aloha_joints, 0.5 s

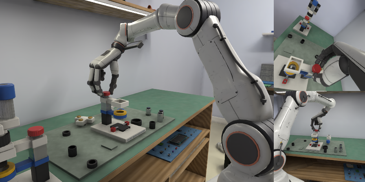R joints 3 28 69 3 107 -135, 649 96 179, 2 0 -100, -7 100 0, 31, tips 22 40 177, 34 93 178, 9 92 178, -14 57 94, -30 56 84. Torso joints 328. Base. Camera -117 462 359, 80 -56 -21, -57 -82 1
[0.059, 0.494, 1.197, 0.049, 1.864, -2.348, 0.23, 0.022, 0.040, 0.177, 0.034, 0.093, 0.178, 0.009, 0.092, 0.178, -0.014, 0.057, 0.094, -0.030, 0.056, 0.084, 0.328, 0.000, 0.000, 0.000]

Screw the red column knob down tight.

[0.070, 0.366, 1.386, 0.199, 1.563, -1.990, 0.09, 0.023, 0.050, 0.174, 0.033, 0.088, 0.177, 0.009, 0.087, 0.176, -0.014, 0.057, 0.087, -0.029, 0.057, 0.078, 0.328, 0.000, 0.000, 0.000]
